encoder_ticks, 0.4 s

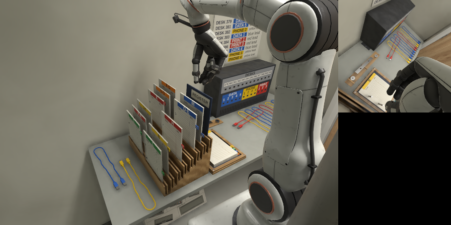R joints 5 4 87 -54 109 44, 539 -83 384, -11 31 -95, 8 -95 -32, 12, tips 22 50 177, 34 82 177, 9 83 178, -14 57 94, -30 55 85. Torso joints 503. Base. Camera -100 373 705, 76 -37 -53, -44 -90 -1
2101,2096,3036,1433,3289,2544,12,22,50,177,34,82,177,9,83,178,-14,57,94,-30,55,85,503,0,0,2048

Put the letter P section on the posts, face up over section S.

1833,2151,2976,1130,3469,2677,12,21,49,177,34,83,178,9,84,178,-14,57,94,-30,55,85,503,0,0,2048
